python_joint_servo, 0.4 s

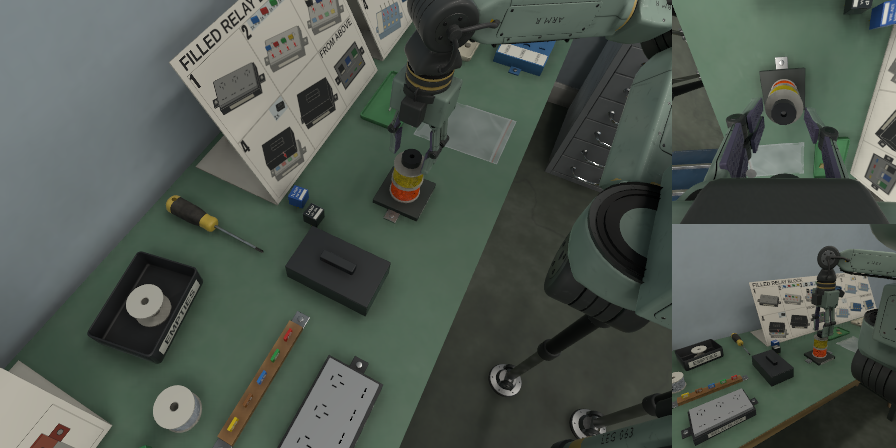R joints 93 111 -65 128 -58 96 136, 531 -119 126, 0 0 -100, 100 -8 0, 53. Torso joints 508. Base. Camera 403 374 694, 26 -46 -85, -88 -48 -1
arm.servo_j([1.616, 1.933, -1.132, 2.228, -1.018, 1.667, 2.373])
arm.gripper.move(0.053)
torso.move(0.508)
base.move(0.000, 0.000, 0.000)

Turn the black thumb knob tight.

arm.servo_j([1.576, 1.952, -1.006, 2.110, -0.937, 1.809, 2.378])
arm.gripper.move(0.079)
torso.move(0.507)
